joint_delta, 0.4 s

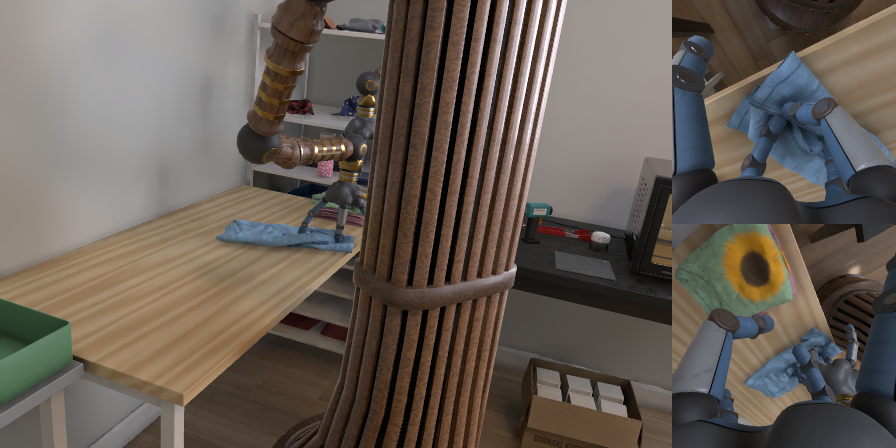R joints 49 90 -127 111 75 -55 -75, 575 -270 984, 0 0 -100, -78 62 0, 43, tips 0 -31 179, 144 0 159, 0 32 179, -146 0 157. L joints 12 29 -87 86 29 -95 39, 433 -110 810, -4 12 -99, -83 55 10, 0, tips 0 11 177, 115 0 177, 0 -8 176, -115 0 177. Torso joints 557. Base. Camera -981 888 1427, 78 -54 -32, -54 -83 9

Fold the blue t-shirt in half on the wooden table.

R500500500500500500500501t500500500i502500498m500500500r500500500 L483499508496501498511500t500481487i500500500m500528479r500500500 B500500500
